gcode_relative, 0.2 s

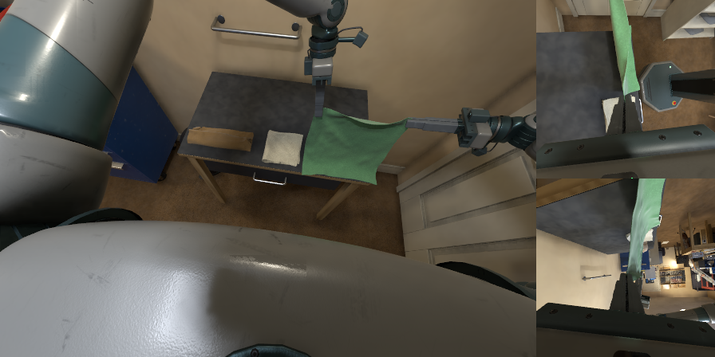R 582 -362 992, 23 92 -30, -93 30 22, 2. L 585 -82 989, -22 -17 -96, -97 0 22, 2. Base. Camera 115 6 1472, 41 7 -91, 15 -99 0

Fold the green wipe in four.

T1 G91 G1 X18.2 Y-0.5 Z-10.7 A-0.6 B-1.4 C0.0 S0.0
T2 G91 G1 X18.2 Y-0.4 Z-11.7 A0.0 B-1.9 C-0.1 S0.0
